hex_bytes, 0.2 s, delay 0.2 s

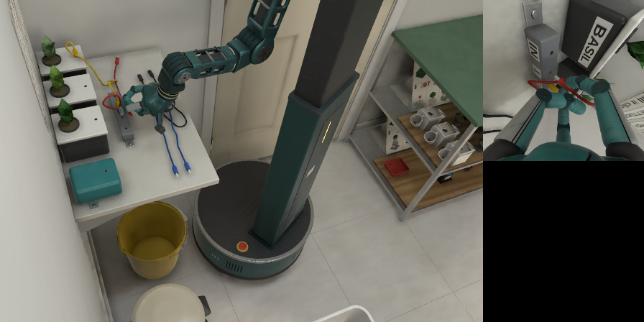R -225 986 923, -83 55 10, -54 -84 10, 18, tips 0 27 115, 12 7 151, -10 6 149. Base. Camera 1060, 9 79 61, 99 -12 0

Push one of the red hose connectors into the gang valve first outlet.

7FF7D58267E2804806FA1800800800800800800800800800800800800
